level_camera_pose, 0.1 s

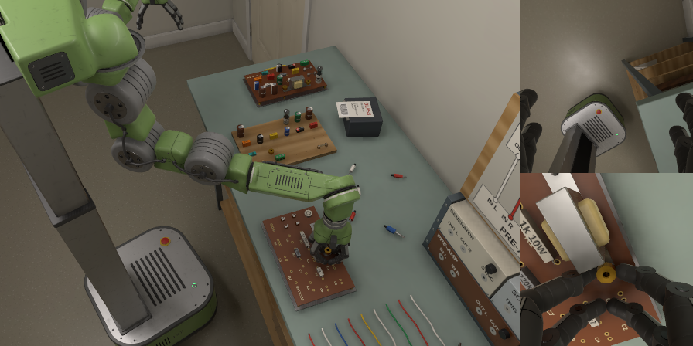R 174 1081 600, -1 100 -8, 100 0 -9, 16, tips 18 -16 146, 18 16 146, -18 7 144, -18 -8 144. L -367 934 1464, 0 100 0, 100 0 -2, 126, tips 18 74 147, 18 -74 147, -18 -74 147, -18 74 147. Base. Camera 1124, -1 77 63, 100 1 0
R543770400499600492600500491016t500500500i500500500m500500500r500500500 L408733616500600500600500498126t500500500i500500500m500500500r500500500 B500500500

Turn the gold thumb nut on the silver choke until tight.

R546770400504600493590500543020t500498500i500502500m500502500r500499500
